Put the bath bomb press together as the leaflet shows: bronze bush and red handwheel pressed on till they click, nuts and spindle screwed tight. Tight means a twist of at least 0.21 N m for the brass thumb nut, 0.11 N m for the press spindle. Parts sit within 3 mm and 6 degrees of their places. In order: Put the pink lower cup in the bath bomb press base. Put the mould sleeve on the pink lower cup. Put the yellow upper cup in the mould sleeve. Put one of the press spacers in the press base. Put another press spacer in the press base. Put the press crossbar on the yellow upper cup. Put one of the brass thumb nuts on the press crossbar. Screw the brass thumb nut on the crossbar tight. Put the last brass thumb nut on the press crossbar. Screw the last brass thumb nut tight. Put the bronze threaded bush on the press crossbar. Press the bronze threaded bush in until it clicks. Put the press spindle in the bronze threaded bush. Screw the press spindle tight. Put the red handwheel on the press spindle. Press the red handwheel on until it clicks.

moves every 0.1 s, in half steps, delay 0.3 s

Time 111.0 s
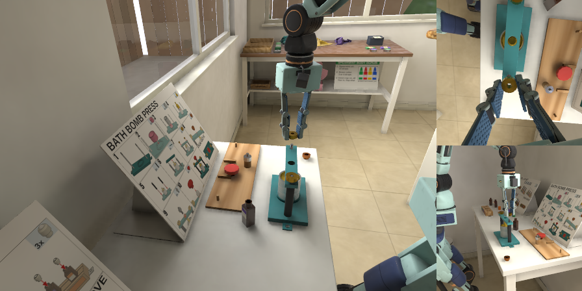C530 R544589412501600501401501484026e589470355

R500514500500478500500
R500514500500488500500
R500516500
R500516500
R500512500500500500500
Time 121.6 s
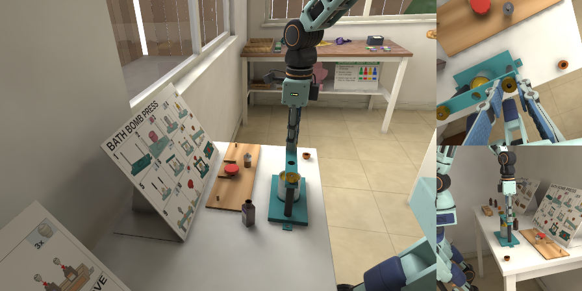C530 R544596412500600501549499587026e578472351

R500500498500610500500
R498500499500612500500
R498500499500612500500
R498500499500612500500
R498500499502612500500e468514477
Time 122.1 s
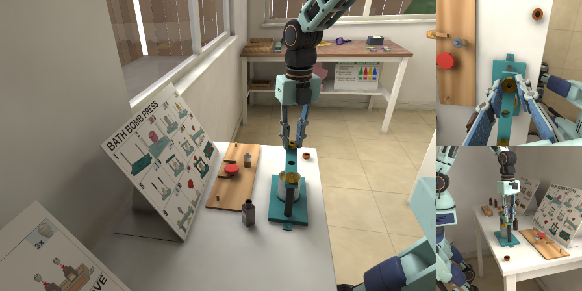C530 R544596412500600501600499503026e573474347

R498502499502610500500
R498502499500610502500
R498502499500608502500
R498502499500612500500e458524473
R498502500500612500500
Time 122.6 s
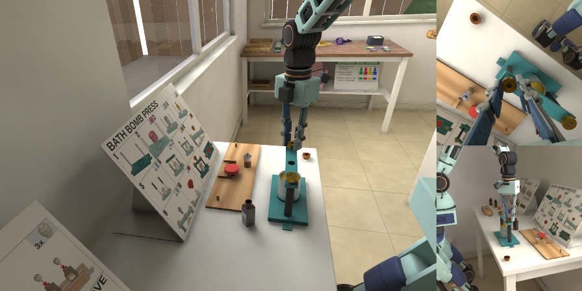C530 R544597412501600501551500414026e565477342

R498502500502610500500
R498502500502608500500
R498502500500610500500
R500502500502612500500
R500502500502602500500
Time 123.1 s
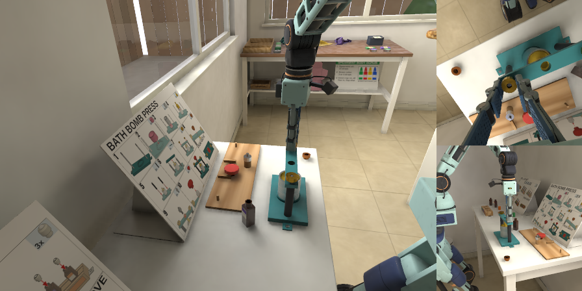C530 R544597412501600500452501412026e555483336

R500500500500562500500
R500500500500522500500
hold
hold
R500500500500498500514
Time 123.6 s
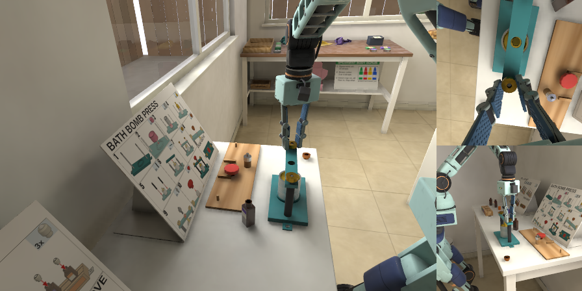C530 R544597412501600500402501483026e545491331

hold
R500500500500500500500
hold
R500500500500494500500
R500500500500456500500
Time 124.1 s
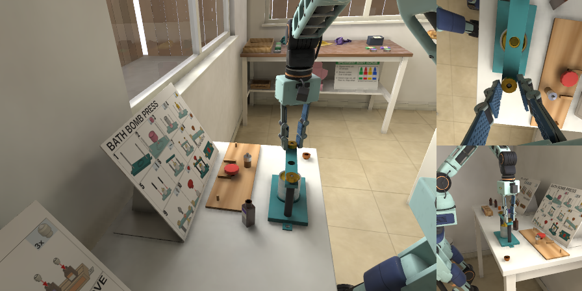C530 R544597412500600500401500484036e545491331

R500500500500416500500
R500500500500400500500
R500500500500400498500
R500500500500398498500
R500500500500398500500e533474519
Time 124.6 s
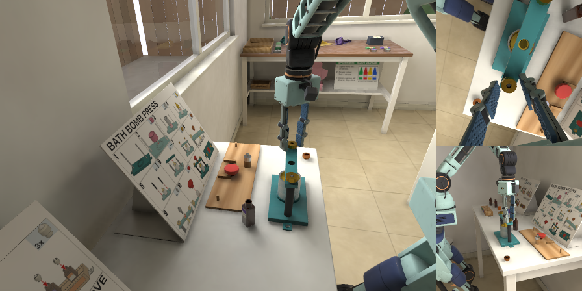C530 R544597412500600500412500453040e549488333

R500500500500396500500
R500500500500396500500
R500500500500396500500
R500498498500398500500
R500498498500398500500
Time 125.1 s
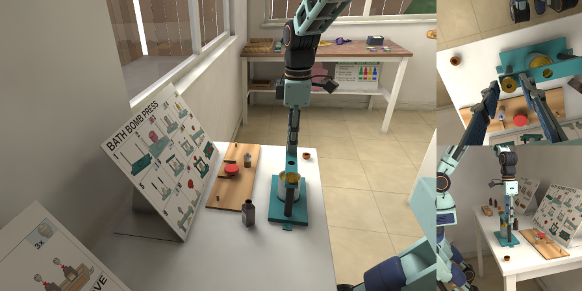C530 R544597412501600501489501401040e558480338

R500500498498396499500
R500500500498396499500
R500500500500398500500
R502500500500396500500
R502500500500398500500
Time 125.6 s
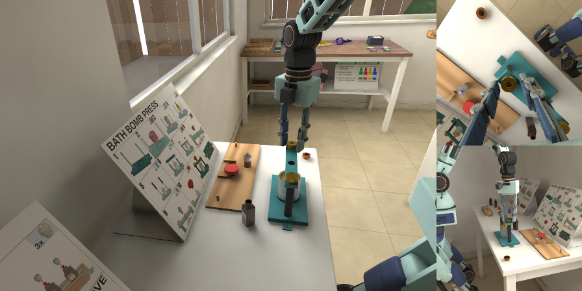C530 R544597411501600501577500436040e568475344

R500500502500394500500
R500500500500396498500
R500500500498398499500
R500500500498398500500
R502500500500396500500
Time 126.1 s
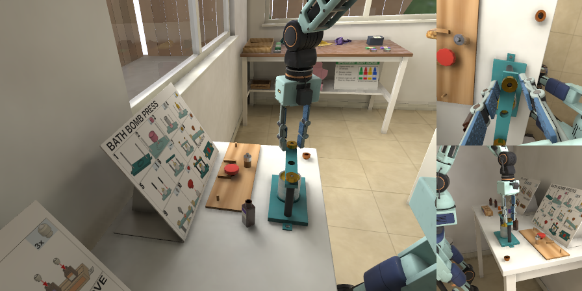C530 R544597412500600502596499528040e575473348

R500500500500396500500
R498500500500398500500
R500500502500396500500
R502498500500396498500
R500498500500398498500
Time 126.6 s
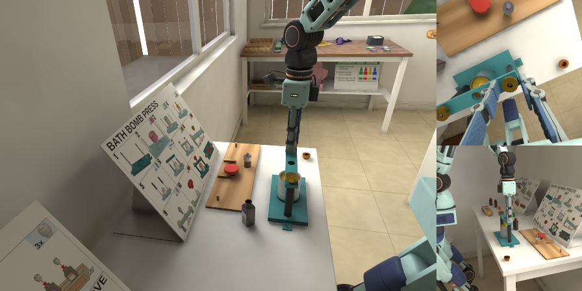C530 R544597411500600501530499595040e579472352

R499500502500396500500
R500502502498398500500e506500507
R500500500500396500500
R500500500500396500500
R500500500500396500500
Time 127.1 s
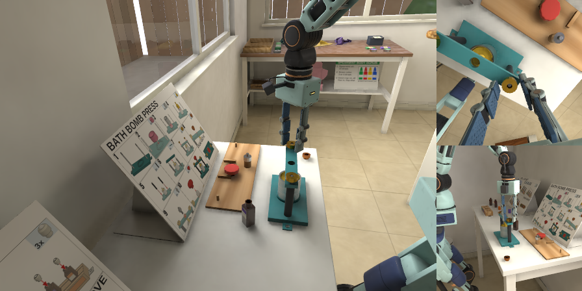C530 R544597412500600501437499578040e583472355

R500500500500404500500
R500500500500440500500
R500500500
hold
R500500500500500500460
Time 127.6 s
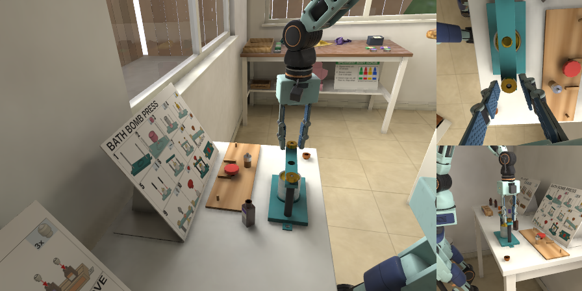C530 R544597412500600501400500493040e585472357

R500500500
hold
hold
hold
hold
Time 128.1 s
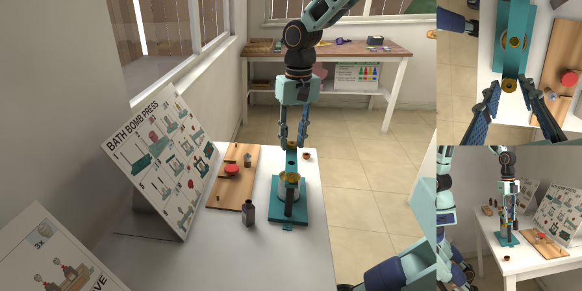C530 R544597412500600500401500483031e586472357

R500500500500508500500
R500500500500548500500
R500500500500588500500
R500500500500606500500
R500500500500608500500
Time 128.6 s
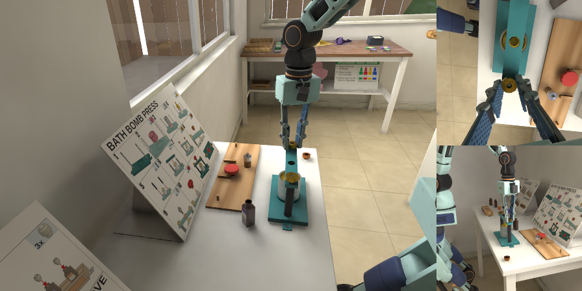C530 R544597412500600500401500486026e586472357

R500500498500610500500
R500500498500610500500
R500500498500610500500
R500500498502610500500
R500500498502610500500
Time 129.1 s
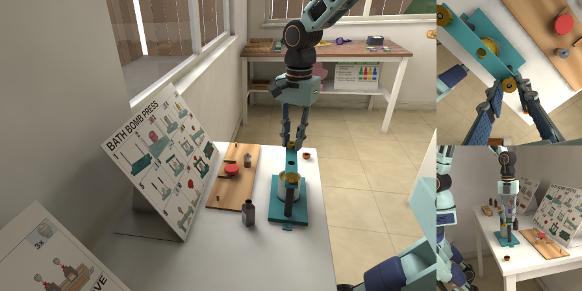C530 R544597412500600500431500573026e583472355

R500500498500612502500
R500500498500608502500e484502483
R500500498502610500500
R500500498500610500500
R500500498500612500500
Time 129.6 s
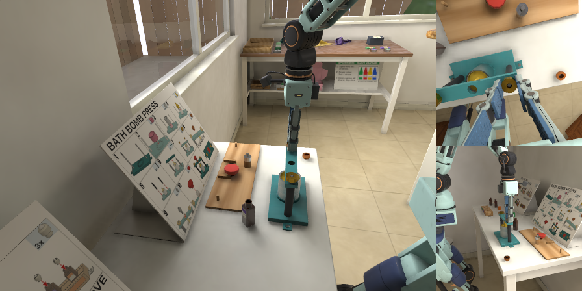C530 R544597412500600501528499596026e579472352

R500500498500610500500
R498500499500608500500
R498500499502610500500
R498500499502612500500
R498500499500612502500
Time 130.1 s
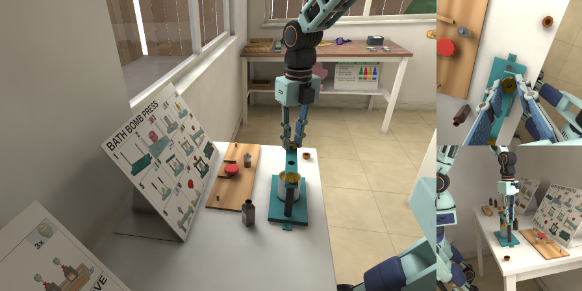C530 R544597412500600501597499524026e574473348

R498500499500608502500e468512477
R498500499500608500500
R498500499502612500500
R498500499502610500500
R498500499500610502500
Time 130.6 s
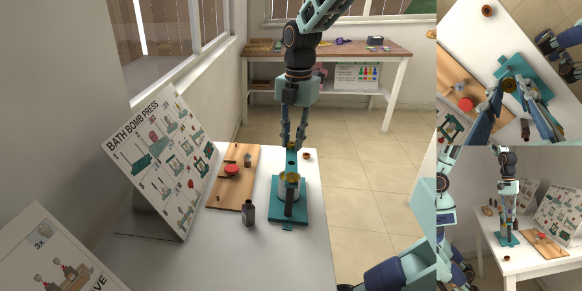C530 R544597412501600501570500428026e567476343

R498500499500610502500
R498500500502608500500
R498500500502608500500
R500500500502610500500
R500500500502612500500
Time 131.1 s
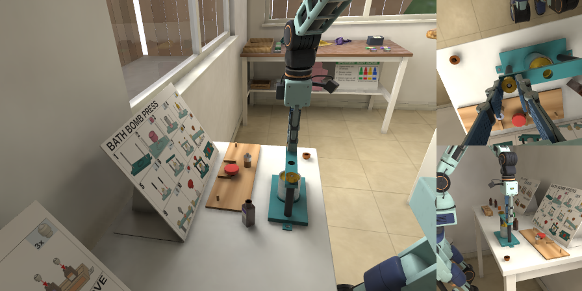C530 R544597412501600500471500404026e557481338

R500500500502602500500
R500500500502564500500
hold
hold
R500500500500500500500
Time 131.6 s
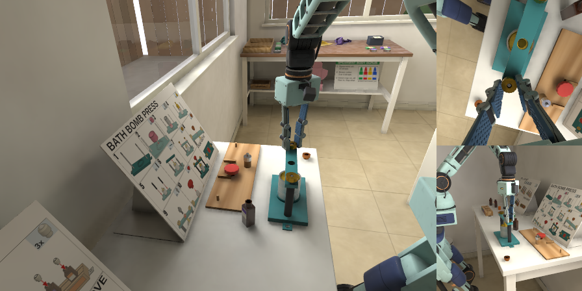C530 R544597412500600500403500474026e546490332

R500500500500500500514
hold
hold
hold
R500500500500492500500
